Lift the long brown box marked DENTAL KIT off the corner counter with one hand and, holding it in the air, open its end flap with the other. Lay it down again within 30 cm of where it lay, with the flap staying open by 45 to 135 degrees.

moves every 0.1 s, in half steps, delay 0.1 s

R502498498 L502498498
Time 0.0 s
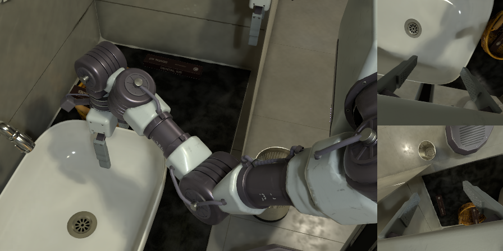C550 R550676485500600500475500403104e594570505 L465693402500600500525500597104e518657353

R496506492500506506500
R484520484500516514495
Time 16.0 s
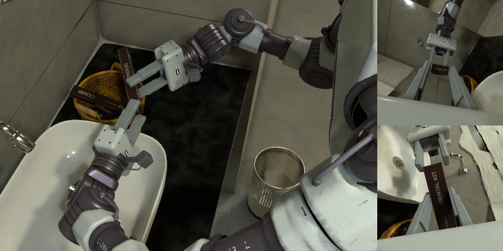C550 R470676426419516444484401496036e587671449 L479675416534491594517599503037e496647304

L502498500500498500500
L502498498500492500500
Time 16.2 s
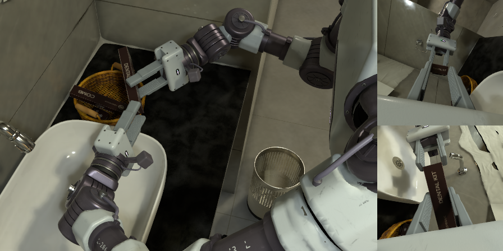C550 R470676426419516444484401496036e587671449 L479675416534491594517599503037e496647304

L502498498498482500500
L502498498496470500500
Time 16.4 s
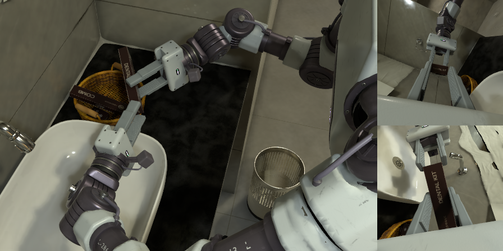C550 R470676426419516444484401496036e587671449 L479675416531491595517599504037e498649302

L500500496494458498500
L500498496492448498500
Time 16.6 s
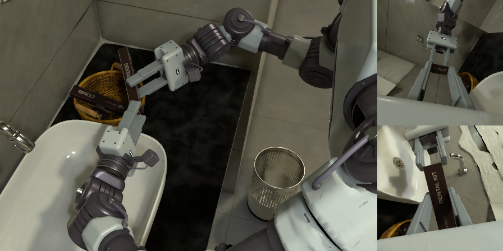C550 R471676426419516443484401496036e587671449 L479675416521493598516599504037e504653296

L498498494490440498500
L498498494490432498500
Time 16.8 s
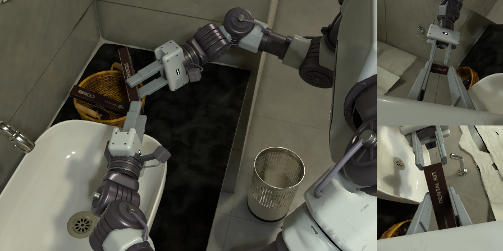C550 R471676425419516443484401496036e587671449 L479675416503496600516599503037e513658291

L498498494490430498500
L498498494490430498500
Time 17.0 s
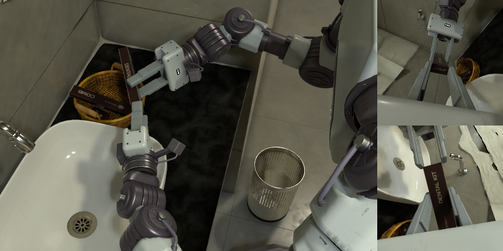C550 R471676425419516443484401496036e587671449 L479675415480500598516599503037e524664289

L498498494490434498500
L500498496492442498500
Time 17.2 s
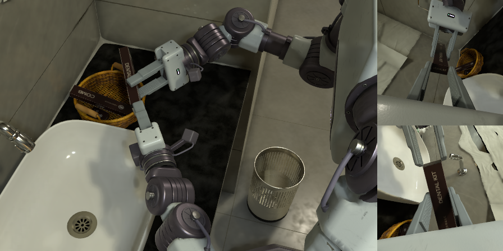C550 R471675426419515443484401496036e587671449 L478675415458504591516599503037e535669292

L500500496494452498500
L500500496496462498500
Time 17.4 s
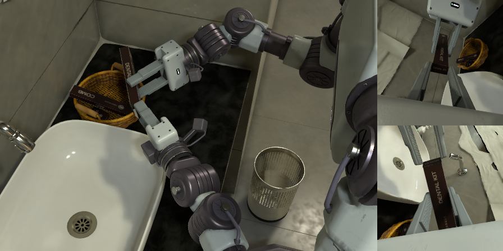C550 R471675426419515443484401496036e586671449 L478675414442507581516599503037e544673299

L500500496496476498500
L502498498498488500500
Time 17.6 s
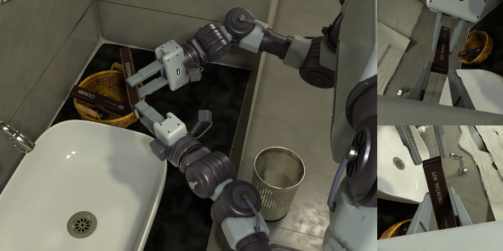C550 R471676426419516444484401496036e586671449 L478675414432509573517599503037e550675304

L502498498500496500513
R500498496
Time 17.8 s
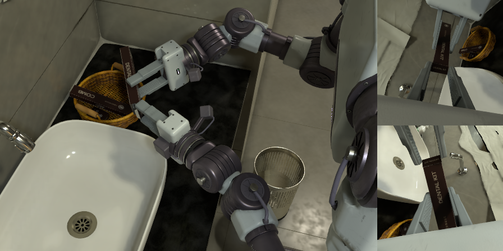C550 R471676426419516444484401496036e586671449 L478675414430509571517599503037e551676305

hold
hold
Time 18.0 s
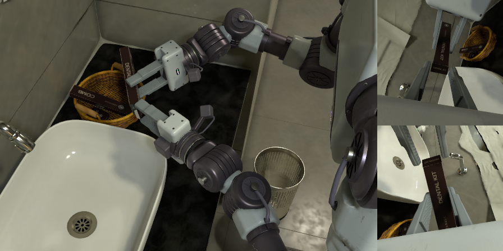C550 R470676426419516444484401496036e586671449 L478675414430509571517599504050e551676305

L502498498
hold
hold
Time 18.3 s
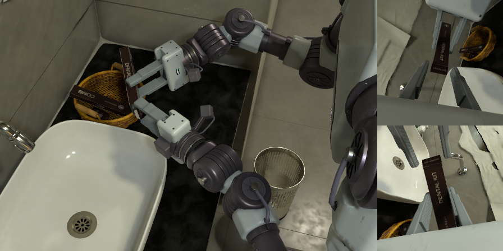C550 R470676426419516444484401496036e586671449 L478675414430509571517599504050e551676305

hold
hold
L500498496
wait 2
